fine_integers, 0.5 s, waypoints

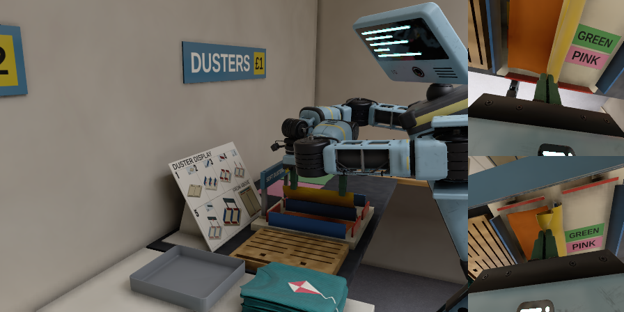R 549 -73 134, 0 -3 -100, -1 -100 3, 2. L 376 -70 134, 0 -2 -100, -1 -100 2, 2. Base. Camera 99 1263 551, 45 -87 -21, -89 -46 -1
54855,-7261,13394,31151,-221,7,210,37559,-7039,13441,31205,-110,40,222,0,0,0

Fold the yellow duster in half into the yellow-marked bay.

54919,-3956,10929,30625,-229,59,0,37559,-3689,10868,30683,-95,48,0,0,-14,0
